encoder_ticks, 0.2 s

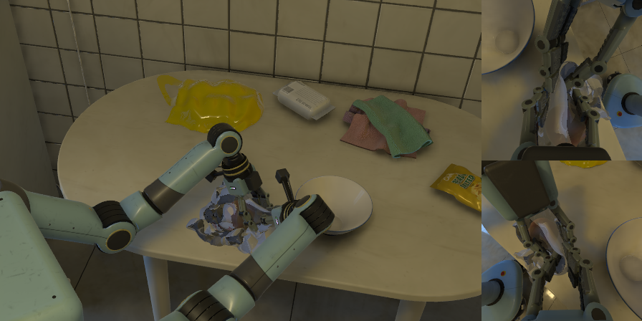R joints 62 -17 47 33 -89 115, 652 90 92, 4 70 -71, 99 -11 -6, 2. L joints 51 -4 73 22 -106 -58, 641 111 67, 16 -42 -89, -93 -36 0, 39. Torso joints 321. Camera 15 -733 1234, 41 61 -68, 83 -55 1
2749,1855,2581,2426,1032,3355,2,2628,1999,2878,2299,846,1390,39,321

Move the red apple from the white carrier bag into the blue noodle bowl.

2755,1867,2588,2429,1020,3356,2,2628,2006,2873,2306,835,1361,36,321
